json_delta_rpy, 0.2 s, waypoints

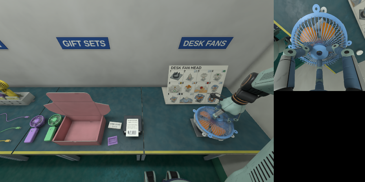R 330 -255 190, 0 0 -100, 33 -95 0, 43, tips 0 -29 146, 25 15 146, -26 15 146. Base. Camera 53 210 708, 67 0 -74, 0 -100 0

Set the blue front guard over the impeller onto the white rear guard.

{"arm": {"position": {"x": 1.0, "y": 0.1, "z": -4.5}, "rotation": {"roll": 0.0, "pitch": 0.0, "yaw": -8.3}, "grip": 0.20, "thumb": {"thumb_x": 0.0, "thumb_y": 33.3, "thumb_z": -17.6}, "index": {"index_x": -38.7, "index_y": -23.2, "index_z": -27.7}, "middle": {"middle_x": 39.3, "middle_y": -23.0, "middle_z": -28.5}}}
